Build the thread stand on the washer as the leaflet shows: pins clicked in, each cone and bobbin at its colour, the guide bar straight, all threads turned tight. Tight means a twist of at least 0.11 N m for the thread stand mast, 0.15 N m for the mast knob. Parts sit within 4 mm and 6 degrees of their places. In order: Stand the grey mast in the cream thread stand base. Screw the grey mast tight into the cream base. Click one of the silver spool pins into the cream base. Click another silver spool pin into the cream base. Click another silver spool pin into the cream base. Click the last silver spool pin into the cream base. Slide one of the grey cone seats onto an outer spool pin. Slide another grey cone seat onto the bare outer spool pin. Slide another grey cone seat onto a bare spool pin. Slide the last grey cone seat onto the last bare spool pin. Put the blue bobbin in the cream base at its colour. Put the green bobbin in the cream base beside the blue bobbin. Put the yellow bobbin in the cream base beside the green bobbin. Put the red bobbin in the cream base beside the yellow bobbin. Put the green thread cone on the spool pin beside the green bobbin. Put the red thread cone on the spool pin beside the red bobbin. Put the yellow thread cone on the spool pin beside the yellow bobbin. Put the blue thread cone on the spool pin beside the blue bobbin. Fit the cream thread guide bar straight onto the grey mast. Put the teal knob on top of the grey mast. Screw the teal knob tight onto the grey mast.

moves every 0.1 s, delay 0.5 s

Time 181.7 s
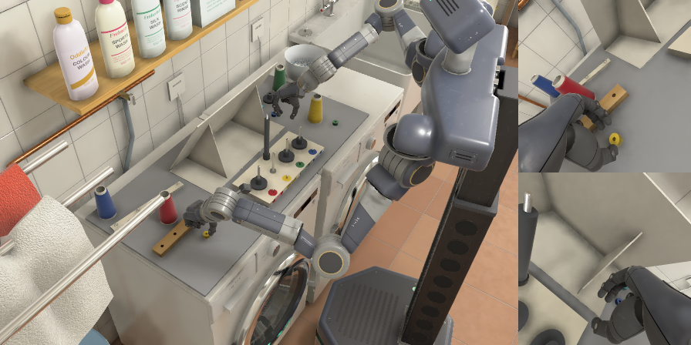C544 R529777614500600500412500547031t515524624i524570625m506570626r490540566l478539559e612699645 L466794499501600501569500428030t515476624i524431625m507430626r490460566l479461559e551762450

R487512553501499501500
R484511550
R483508540
R484505529e480516496
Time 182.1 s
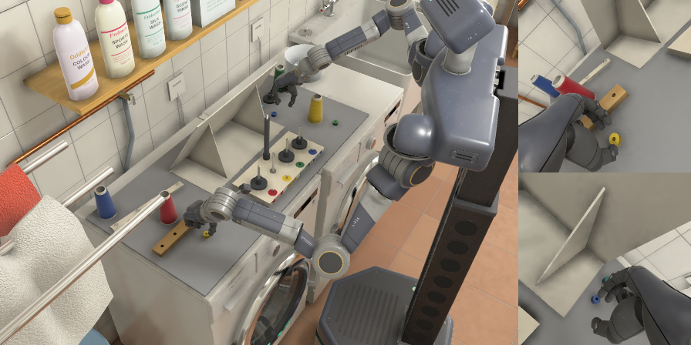C544 R528783639501600499410501544031t515524624i524570625m506570626r490540566l478539559e622699647 L466794499501600501569500428030t515476624i524431625m507430626r490460566l479461559e551762450

R489503518501501500500
R494501509
R498500503
hold
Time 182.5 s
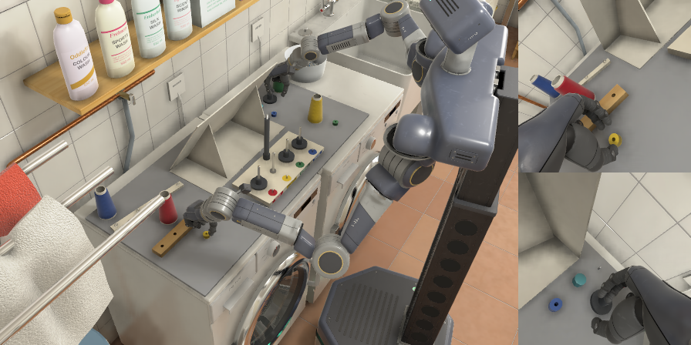C544 R522788663500600500410500543031t515524624i524570625m506570626r490540566l478539559e619705647 L466794499501600501569500428030t515476624i524431625m507430626r490460566l479461559e551763450

hold
hold
hold
R500499499
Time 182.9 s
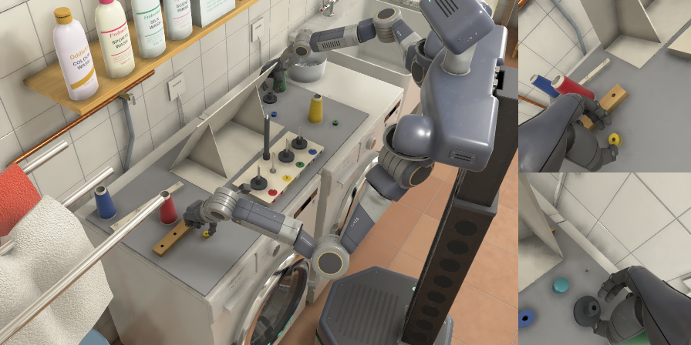C544 R517790670500600500410500544031t515524624i524570625m506570626r490540566l478539559e613710645 L466794499501600501569500428030t515476624i524431625m507430626r490460566l479461559e551763450

R500498498
hold
R501499499
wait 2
R500504498
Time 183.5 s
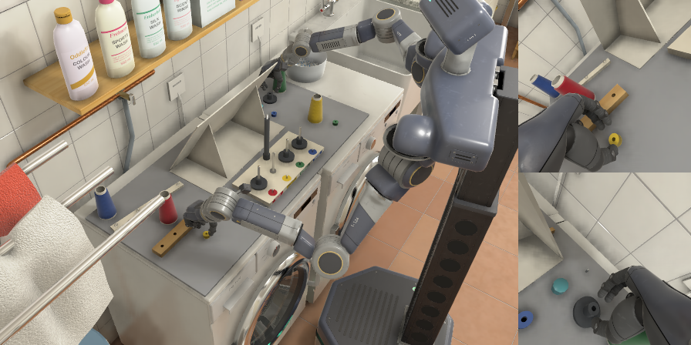C544 R517790670500600500410500544031t515524624i524570625m506570626r490540566l478539559e613710645 L466794499501600501569500428030t515476624i524431625m507430626r490460566l479461559e551763450

R499508498
R499511498499500500500
R500512499
R501511499
R501508499
R501504499
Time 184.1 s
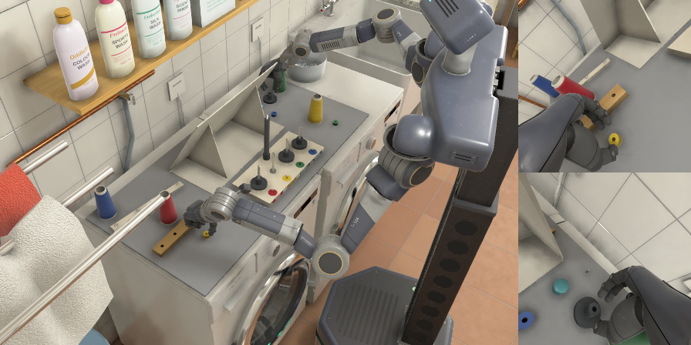C544 R517791670500600500410500544031t515524624i524570625m506570626r490540566l478539559e613711645 L466794499501600501569500428030t515476624i524431625m507430626r490460566l479461559e551763450

hold
hold
R501500499t500504500i500496500m500495500
R501501499t500512500i500488500m500487500
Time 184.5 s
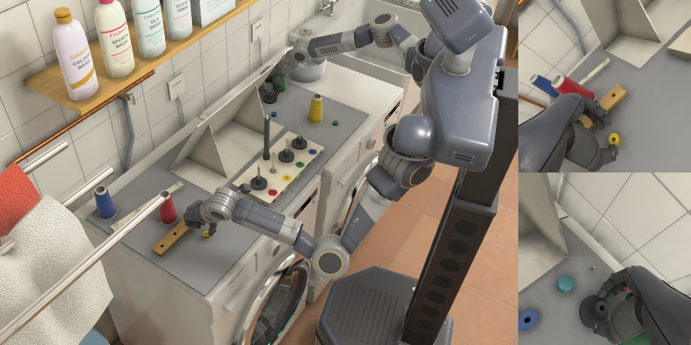C544 R516796669500600499410501544031t515524624i524570625m506570626r490540566l478539559e611715644 L466794499501600501569500428030t515476624i524431625m507430626r490460566l479461559e551763450

Rt500512500
Rt501504499i499498499m500497498
Rt501509497i499499499m500497497r500500498l501500498
Rt502515495i499496498m500494496r500500497
Rt501514495i499494498l501500497
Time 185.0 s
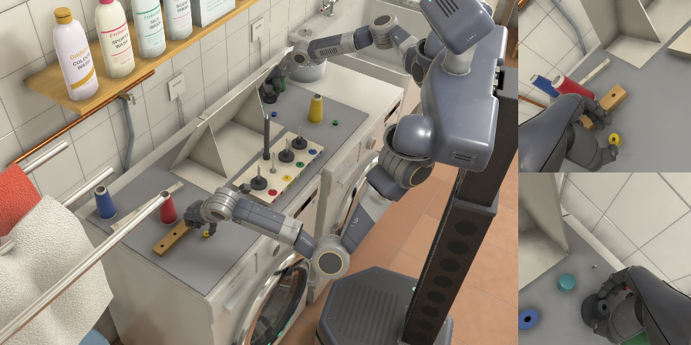C544 R516797669500600499410500544029t515524624i524569625m506569626r490540566l478539559e611716644 L466794499501600501569500428030t515476624i524431625m507430626r490460566l479461559e551763450

Rt501514496i499493498m499491497r500500497
Rt500513496r500500497l500500498
R501498499i499493498r500500497l500500498
R501493498m500492497r500500497l500500498
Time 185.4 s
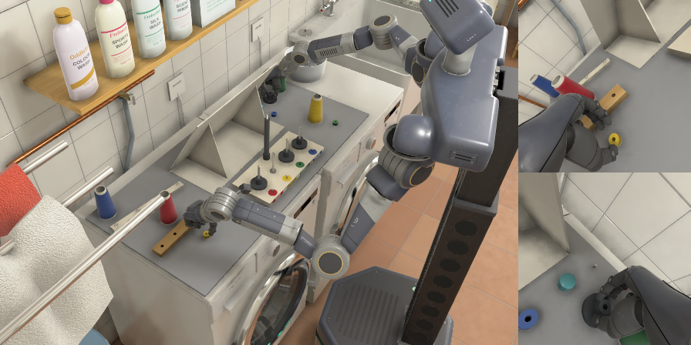C544 R516798669500600499410501544016t515531624i523562625m506562625r490540566l479539559e611716644 L466794499501600501569500428030t515476624i524431625m507430626r490460566l479461559e551763450

R503488496e503490501
R508484487500499501500r500501497l500501498e507482504
R513482477e513477505
R519479466
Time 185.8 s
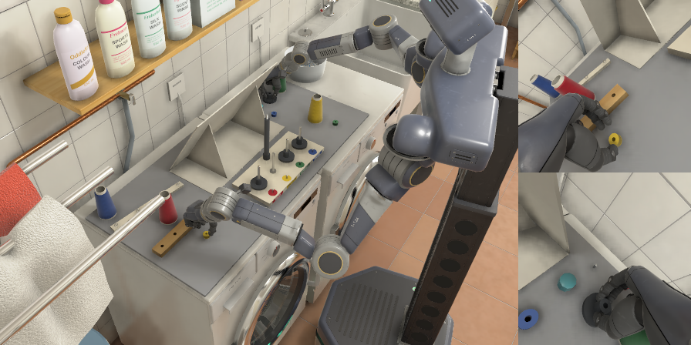C544 R516798669500600499410501544014t515532624i524561625m506562625r490540562l479539556e611716644 L466794499501600501569500428030t515476624i524431625m507430626r490460566l479461559e551763450

R523476457t501514496r499501499l500501498
R524477452500499499500
R523478451
R521479450r500501499e510483499
